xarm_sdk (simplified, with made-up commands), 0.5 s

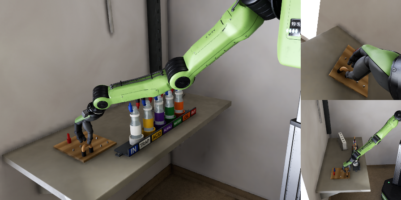R 546 -562 853, 1 0 -100, 46 -89 0, 21, tips 15 30 124, 24 66 125, 6 66 125, -10 40 65. Base. Camera 712 416 1344, -40 -86 -33, -90 44 -4
arm.set_servo_cartesian([546.4, -561.9, 852.7, 179.8, -0.3, 27.1])
arm.set_gripper_position(190)
arm.move_thumb(15.3, 29.9, 123.9)
arm.move_index(23.7, 66.5, 125.1)
arm.move_middle(6.0, 66.3, 124.7)
arm.move_ring(-9.9, 40.4, 65.4)
base.move(0.0, 0.0, 0.0)

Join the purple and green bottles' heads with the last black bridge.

arm.set_servo_cartesian([546.7, -562.7, 836.1, 179.8, -0.3, 29.1])
arm.set_gripper_position(185)
arm.move_thumb(15.2, 28.6, 123.9)
arm.move_index(24.2, 64.9, 125.1)
arm.move_middle(6.0, 64.5, 125.0)
arm.move_ring(-9.9, 40.4, 66.6)
